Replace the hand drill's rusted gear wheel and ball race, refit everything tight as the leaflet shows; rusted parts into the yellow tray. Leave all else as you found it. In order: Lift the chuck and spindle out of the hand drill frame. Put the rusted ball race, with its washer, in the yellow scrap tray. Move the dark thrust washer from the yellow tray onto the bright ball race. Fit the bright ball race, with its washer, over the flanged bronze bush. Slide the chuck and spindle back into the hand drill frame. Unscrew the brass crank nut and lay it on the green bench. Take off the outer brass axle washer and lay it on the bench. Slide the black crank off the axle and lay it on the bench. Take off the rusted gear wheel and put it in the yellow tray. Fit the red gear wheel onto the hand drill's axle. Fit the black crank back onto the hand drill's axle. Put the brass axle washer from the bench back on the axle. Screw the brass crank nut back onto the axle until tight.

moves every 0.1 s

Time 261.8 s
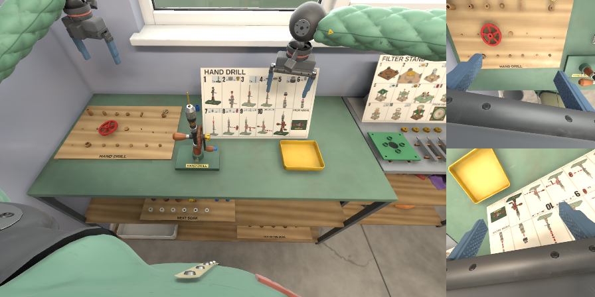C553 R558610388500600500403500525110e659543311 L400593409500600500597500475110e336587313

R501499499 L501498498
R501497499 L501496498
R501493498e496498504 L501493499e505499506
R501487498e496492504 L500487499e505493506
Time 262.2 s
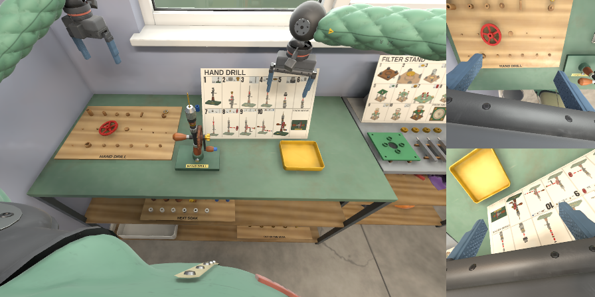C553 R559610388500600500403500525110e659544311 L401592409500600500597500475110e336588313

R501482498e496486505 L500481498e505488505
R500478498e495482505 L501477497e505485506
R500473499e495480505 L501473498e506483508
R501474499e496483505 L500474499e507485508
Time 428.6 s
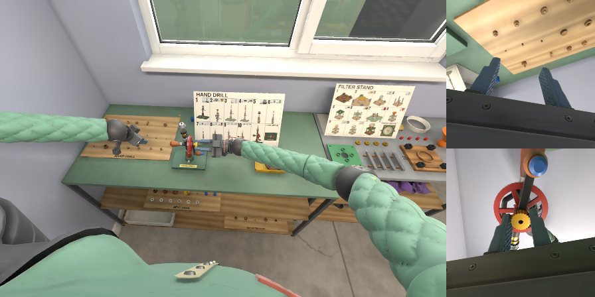C553 R470693397400500505495532405027e607637314 L402689404504583556421468552061e328567303

R500496499443499503500
R500496499443499503500
R500496499444499503500
R500496499443499504500
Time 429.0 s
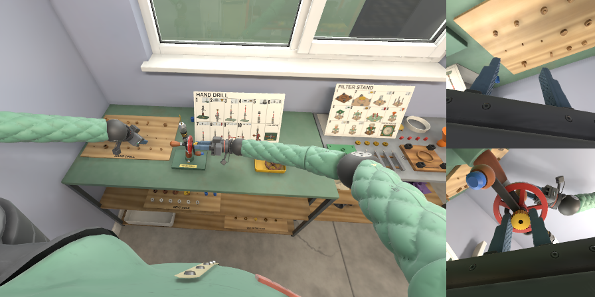C553 R470693396400500505496451413027e607628320 L402689404504583556421468552061e328567303

R500496499443499504500
R500496499443499503500e483479519
R500497499443499503500e482478519
R500498497446499504500
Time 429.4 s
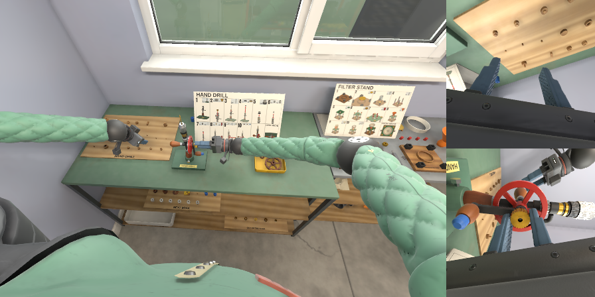C553 R470692397400500504499403477028e604619326 L402689404504583556421468552061e328567303

R500498497466500502500
R500497497487500501500
hold
hold
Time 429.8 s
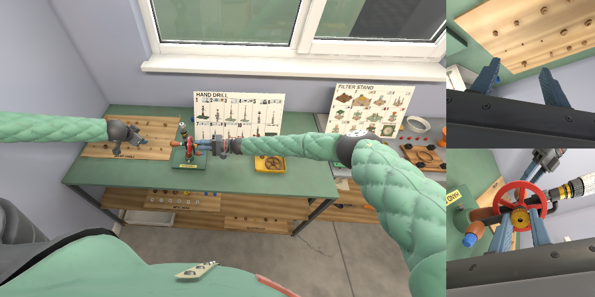C553 R470692397400500505500400508026e604616328 L402689404504583556421468552061e328566303

R501498498501500500500
hold
hold
hold
R501498499500500500500
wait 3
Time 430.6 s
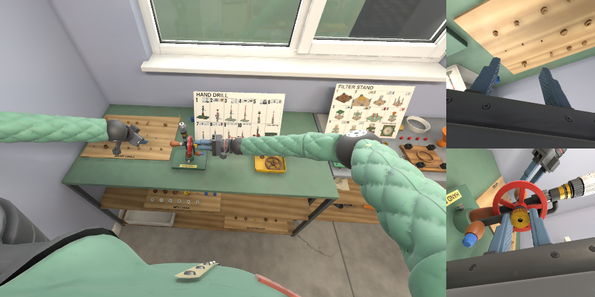C553 R470692397400500504500400508026e603616329 L402689404504583556421468552061e328567303

R501498498500500500510
R501498498500500500509
hold
hold
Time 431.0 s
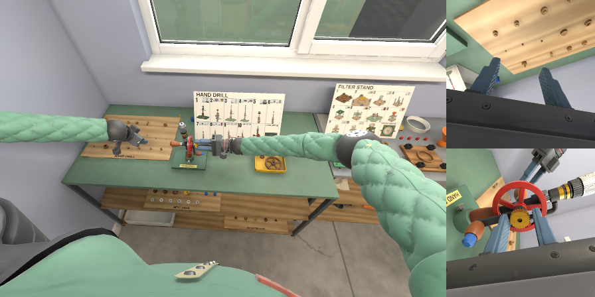C553 R470692397400500504500400508035e603616329 L402689404504583556421468552061e328567303

R500498499505500500500
R500498498525500499500
R500498497545500498500
R501498497554500498500
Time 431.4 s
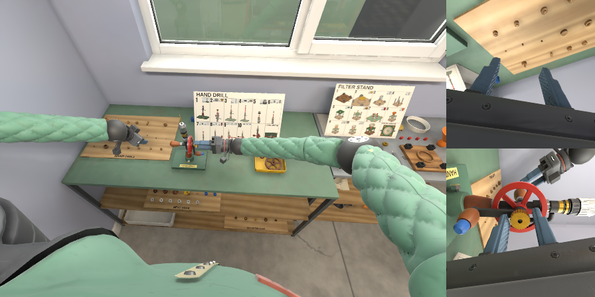C553 R470692397400500504499406465035e605620326 L403689404504583556421468552061e328567303

R501498498556500498500
R501498499556500497500e495520489
R501498499551500497500
R500498499531500499500
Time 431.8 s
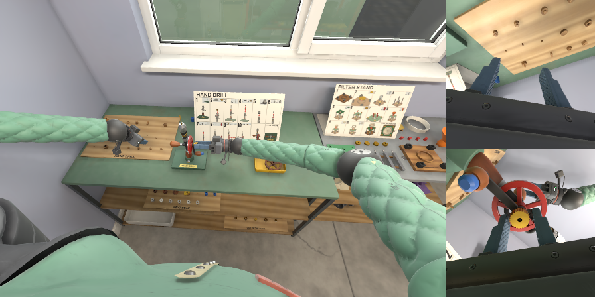C553 R470692397400500504497455411035e606628321 L402689405504583556421468552061e328567303

hold
hold
R501498499500500500465
hold
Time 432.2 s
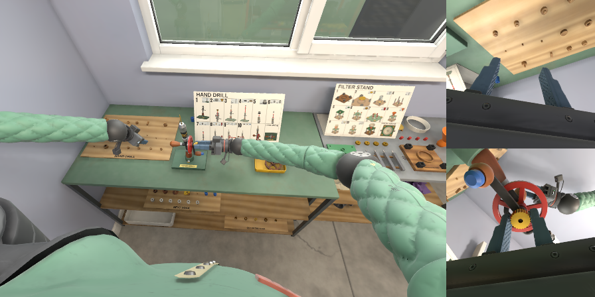C553 R470692397400499504497459409030e606629320 L402689405504583556421468552061e328567303

hold
hold
R501498498495500500500
R501498498475500501500
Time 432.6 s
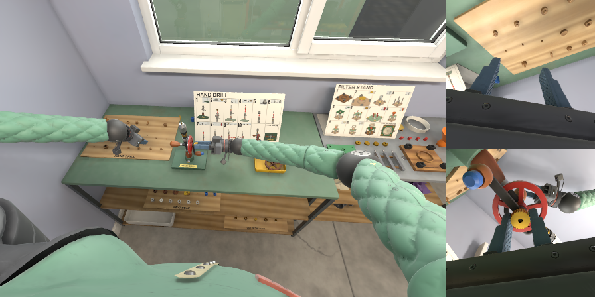C553 R470692397400500504497453412027e606629320 L402689405504583556421468552061e328567303

R501498498455500502500
R500498498446500503500e486480518
R500498498444499503500
R500497498443499503500
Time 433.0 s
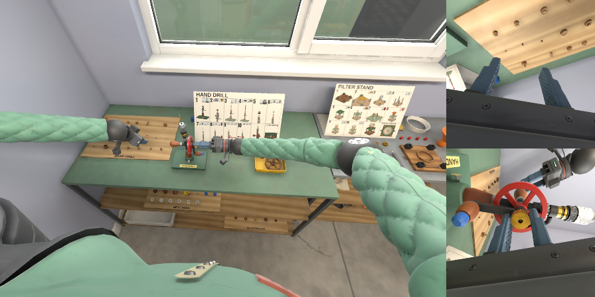C553 R470692397400500504499405470027e605621325 L402689404504583556421468552061e328567303

R500497498449499503500
R500497498468500502500
hold
hold
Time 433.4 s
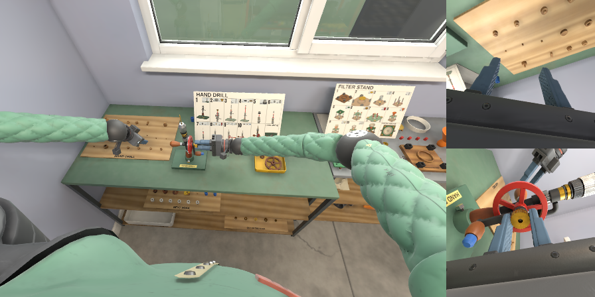C553 R470692397400500504500400508026e604616328 L403689404504583556421468552061e328567303

R501497498500500501510
R501497498500500501509
hold
R501498498
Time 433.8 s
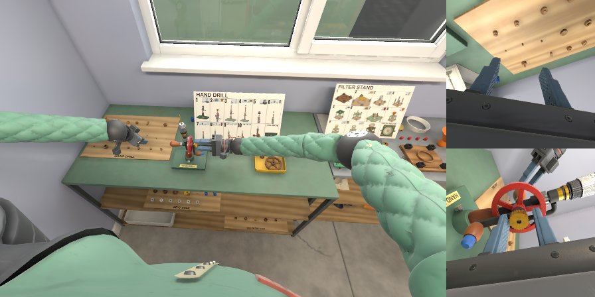C553 R470692397400499504501400508035e604616328 L402689404504583556421468552061e328567303

hold
R500499499514500499500
R501499499536500498500
R501499499551500498500
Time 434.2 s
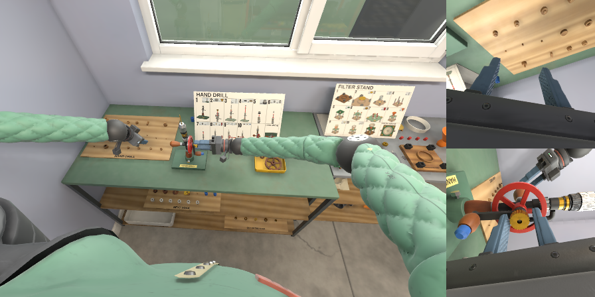C553 R470692397400500504499403475035e604619327 L403689404504583556421468552061e328567303

R501498499555500497500e496520490
R501498498556500497500
R502498498556500498500
R501499498542500498500
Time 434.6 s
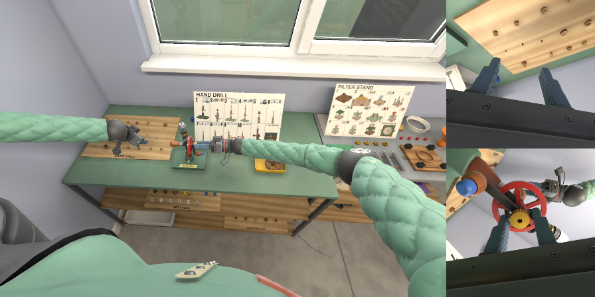C553 R470692397400500504497450413035e606627321 L402689405504583556421468552061e328567303

R500499499520501499500
hold
R501499498500500500465
hold
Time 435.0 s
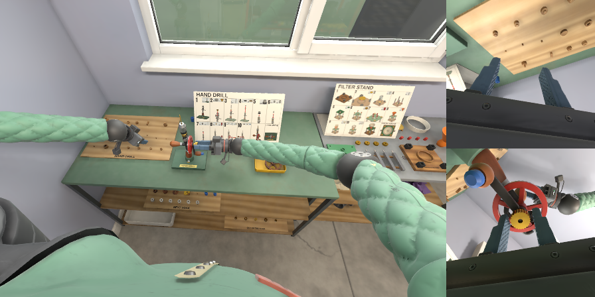C553 R470692397400500504496459409034e607629319 L402689405504583556421468552061e328567303

hold
hold
hold
R500498498485500501500
R500498498464500502500e488486513
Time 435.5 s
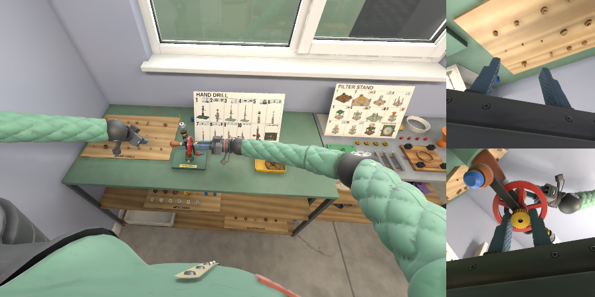C553 R470692397400500504496452412027e607629320 L402689404504583556421468552061e328567303

R500498498449500503500
R500497499444499503500
R500498498443499503500
R500497499443499503500
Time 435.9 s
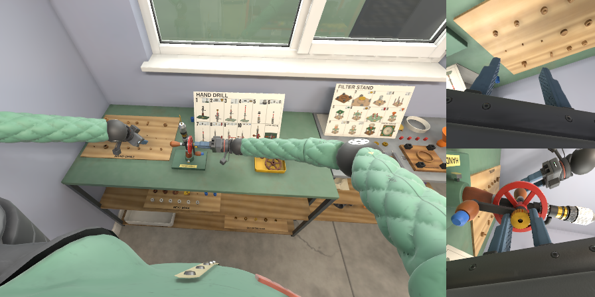C553 R470693397400500504499405469027e605620326 L402689404504583556421468552061e328567303

R500497498457500503500
R500497498478500502500
hold
hold
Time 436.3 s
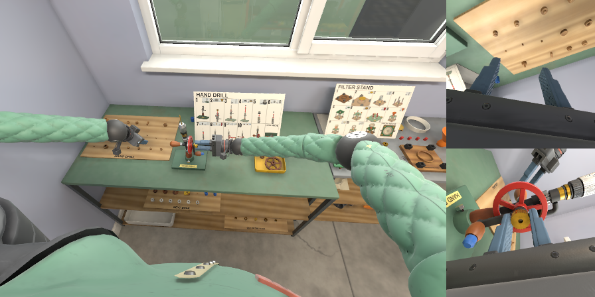C553 R470693396400500504501400508026e604617328 L402689404504583556421468552061e328567303

R501497498500500500512
hold
R501498499501500500536
R508498498
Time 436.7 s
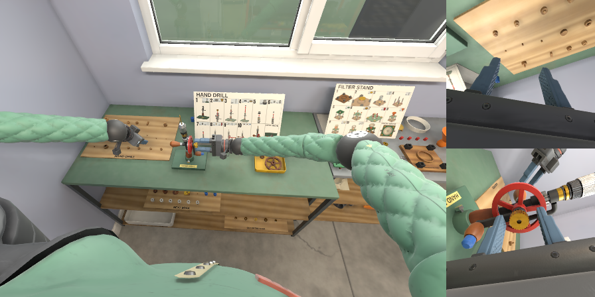C553 R470692397400500504500400508048e604617328 L402689404504583556421468552061e328567303

R520497498e504496501
R530490498
R533478497
R532468497
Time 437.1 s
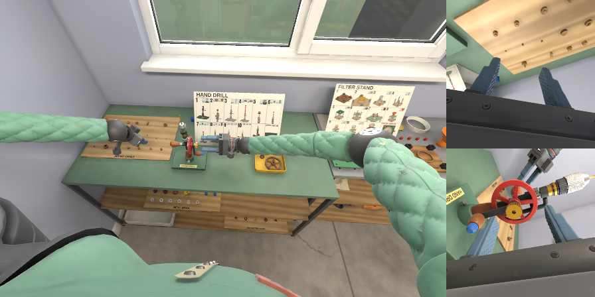C553 R480688396400500505500400508070e613612327 L403689404504583556421468552061e328567303

R527463497
R518469498
hold
R501496498
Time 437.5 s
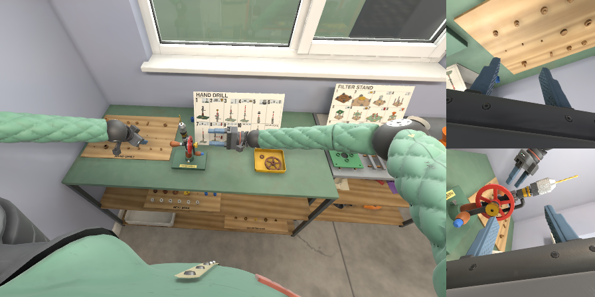C553 R487677396400500505500400507070e622604327 L402689405504583556421468552061e327567304

R500499499
hold
hold
hold
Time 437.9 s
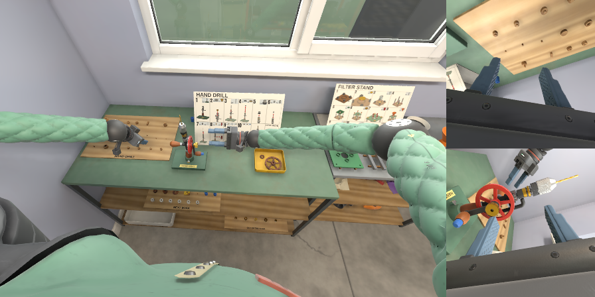C553 R487677396400500504500400508070e622604326 L402690404504583556421468552061e328567303

hold
R501499498
R501499498
hold
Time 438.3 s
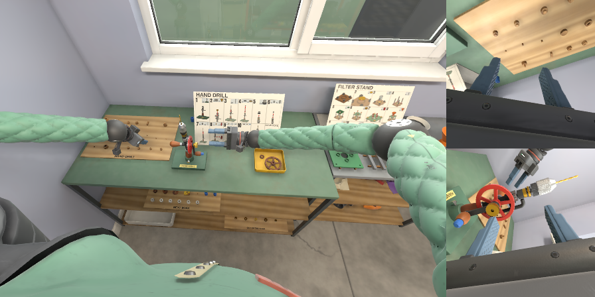C553 R487678396400500504500400508070e622604327 L402689405504583556421468552061e327567303

hold
hold
hold
hold
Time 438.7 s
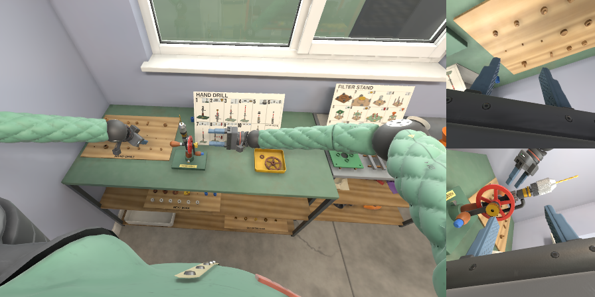C553 R488678396400500504500400508070e622604326 L402689404504583556421468552061e327567303

done
